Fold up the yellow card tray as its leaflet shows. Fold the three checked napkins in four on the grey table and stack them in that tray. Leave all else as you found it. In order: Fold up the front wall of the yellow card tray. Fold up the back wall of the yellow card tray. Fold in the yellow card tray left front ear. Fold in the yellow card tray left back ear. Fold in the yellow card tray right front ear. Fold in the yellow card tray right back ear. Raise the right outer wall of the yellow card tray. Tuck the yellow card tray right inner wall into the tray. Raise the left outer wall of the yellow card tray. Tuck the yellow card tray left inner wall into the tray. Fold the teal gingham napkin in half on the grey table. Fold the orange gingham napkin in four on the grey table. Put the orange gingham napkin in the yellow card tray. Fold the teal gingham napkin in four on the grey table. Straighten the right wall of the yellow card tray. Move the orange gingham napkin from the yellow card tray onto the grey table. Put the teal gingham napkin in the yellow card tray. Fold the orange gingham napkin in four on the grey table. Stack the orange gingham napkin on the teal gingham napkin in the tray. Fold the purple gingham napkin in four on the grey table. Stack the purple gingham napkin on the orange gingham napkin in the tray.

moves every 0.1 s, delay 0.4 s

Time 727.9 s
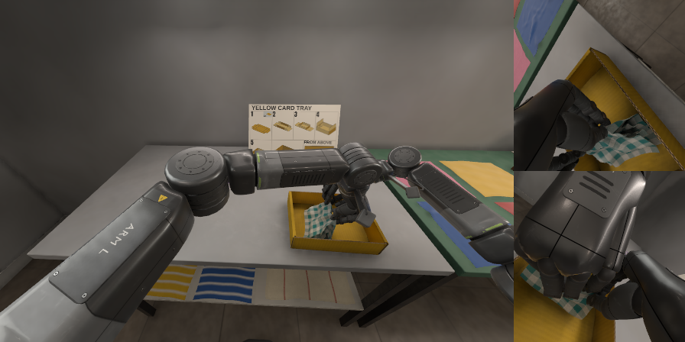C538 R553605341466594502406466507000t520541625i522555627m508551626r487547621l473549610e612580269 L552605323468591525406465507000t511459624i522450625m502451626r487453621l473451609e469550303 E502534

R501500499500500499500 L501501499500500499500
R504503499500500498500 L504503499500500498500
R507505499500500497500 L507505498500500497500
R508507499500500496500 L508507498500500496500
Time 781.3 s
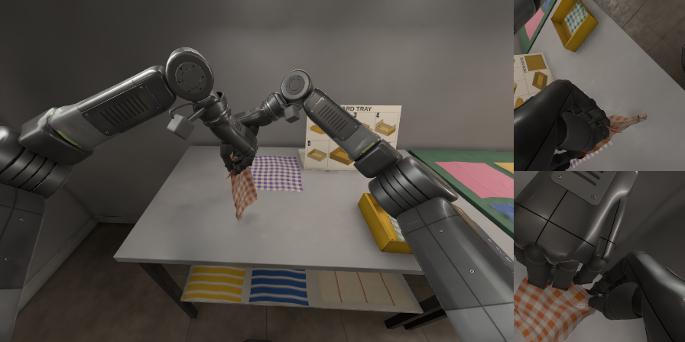C538 R481565354472596501404472503000t516540625i521553626m502548624r488547621l472549609e564556303 L480566332474594522404472504000t514461625i521449625m504451627r488453622l473451610e402539299 E502534

hold
hold
hold
hold
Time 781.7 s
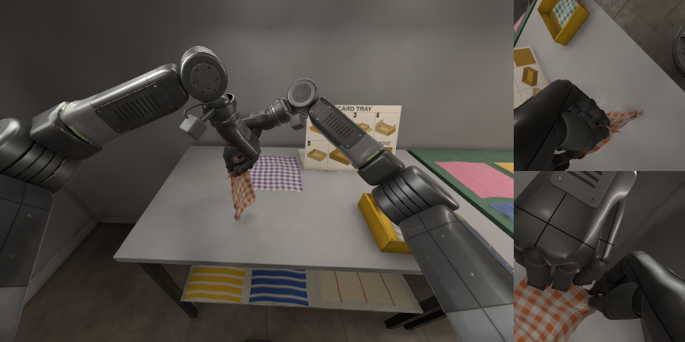C538 R481566353463593501407463503000t516541625i521553626m502548624r488547621l472549609e567561302 L480566332465591522407464502000t514461625i521449625m504450627r488453622l473451610e405536300 E502534

hold
R500498498
R499498498 L500500498
hold
hold
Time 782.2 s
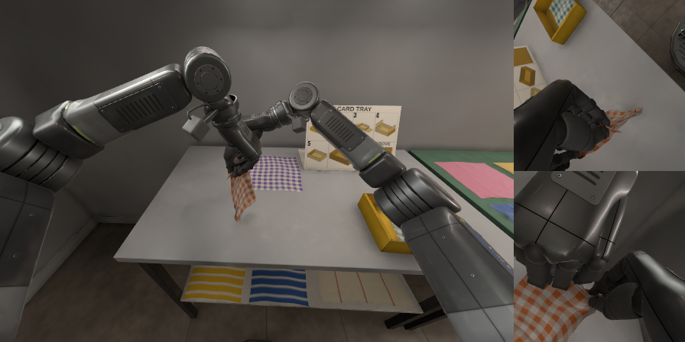C538 R481567354462593502408462503000t516541625i521553626m502548624r488547621l472549609e569562302 L480567332464590522407462503000t514461625i521449625m504450627r488453622l473451610e407536300 E502534

hold
hold
hold
hold
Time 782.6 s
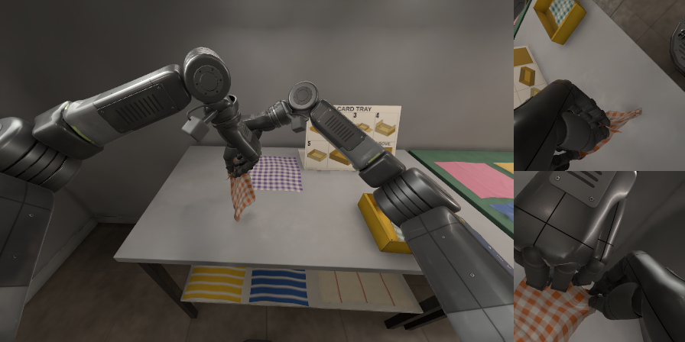C538 R481566353462593502408462503000t516541625i521553626m502548624r488547621l472549609e568561302 L480567332464590522407462503000t514461625i521449625m504450627r488453622l473451610e406536300 E502534

hold
R499501499500498500500 L500500499500498500500
R498504499500496500500 L500503499500496500500
R496507499500494500500 L500506499500495500500
R495508500500493500500 L500508500500493500500
R493509499500491500500 L500509500500492500500
R493510499500491500500 L501510499500491500500
R495511499500491500500 L502510499500491500500e500500500
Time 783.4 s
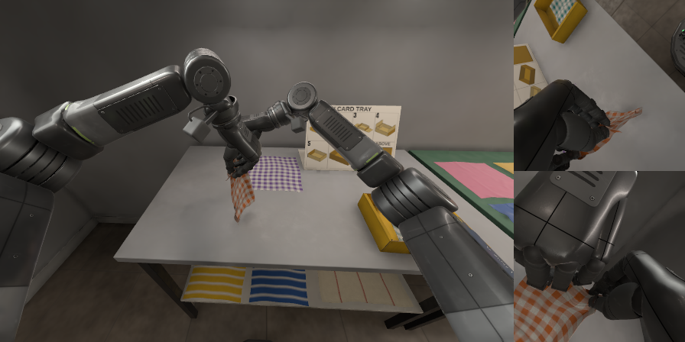C538 R480567353462593501407462501000t516541625i521553626m502548624r488547621l472549609e567562303 L480567332463591521407462501000t514461625i521449626m504450627r488453622l473451610e406536300 E502534

R500511499500492500500 L504510500500492500500
R506511499 L507509499500495500500
R511510498 L511510499
R515509499 L513509498501499500500
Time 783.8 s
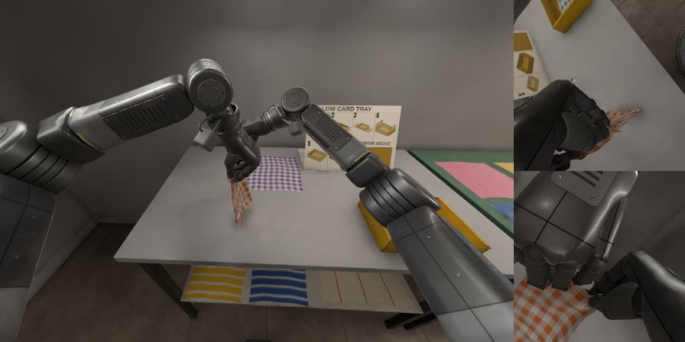C538 R478571353462593496408462490000t516541625i521553626m502548624r488547621l472549609e561563303 L480571332461591517408462491000t514461625i521449626m504450627r488453622l473451610e406537300 E502534

R516507499 L514507498
R516505499 L515506498500501500500
R515504498500501499500 L515505499500502499500
R516503498501502499500 L515504498
